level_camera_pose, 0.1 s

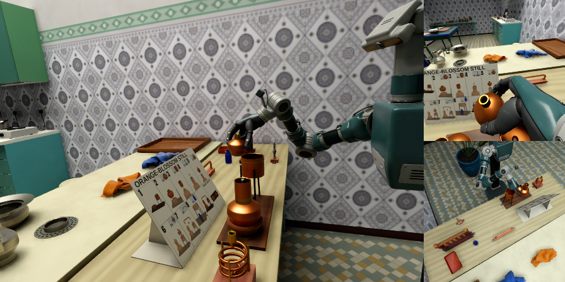R 82 219 903, -43 78 -45, -72 0 69, 63, tips 15 3 125, 24 81 125, 5 81 125, -10 42 56, -22 41 51. Base. Camera 502, -2 22 98, 100 7 0
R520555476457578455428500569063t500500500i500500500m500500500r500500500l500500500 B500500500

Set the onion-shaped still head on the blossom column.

R520557462463578449420501560049t503529498i498481497m500490498r500499501l501499501
